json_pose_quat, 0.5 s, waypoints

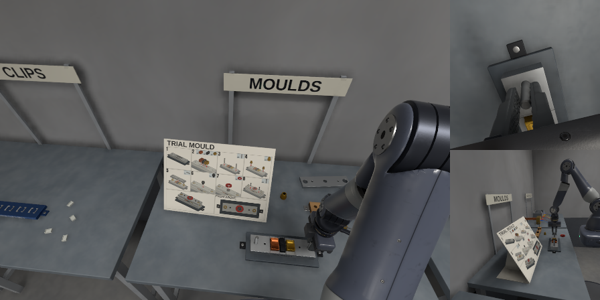R 380 -41 68, 0 1 -100, -99 -14 0, 16. Base. Camera 21 173 796, 70 17 -69, 24 -97 0
{"arm": {"position": [0.380, -0.041, 0.068], "rotation": [0.004, -0.754, 0.657, 0.002], "gripper": 0.016}, "base": [0.000, 0.000, 0.000]}

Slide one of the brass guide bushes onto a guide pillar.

{"arm": {"position": [0.380, -0.042, 0.071], "rotation": [0.003, -0.753, 0.658, 0.001], "gripper": 0.026}}
